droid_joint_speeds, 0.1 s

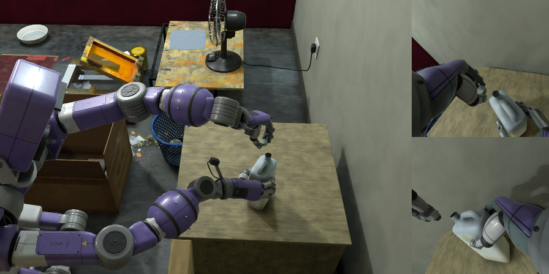R joints 124 -3 -80 48 18 -33 134, 844 164 652, 43 80 -42, 88 -48 0, 56, tips 15 10 124, 21 81 125, 4 81 125, -12 81 122. L joints 148 18 -88 43 54 -79 77, 844 225 747, 21 -4 -98, -65 -75 -12, 17, tips 15 -30 124, 23 -62 125, 6 -62 123, -10 -42 56. Torso joints 49. Camera 731 -647 1660, -5 69 -72, 100 6 -1

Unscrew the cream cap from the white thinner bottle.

[0.01, 0.01, 0.00, 0.02, 0.01, -0.02, -0.01, 0.39, 0.001, -0.009, 0.000, 0.001, 0.016, -0.001, 0.000, 0.015, 0.000, -0.001, 0.013, 0.001, 0.04, 0.84, -0.22, 0.94, 0.40, 0.21, -0.41, 0.98, 0.000, 0.000, 0.000, 0.000, 0.000, 0.000, 0.000, 0.000, 0.000, 0.000, 0.000, 0.000, -0.007]
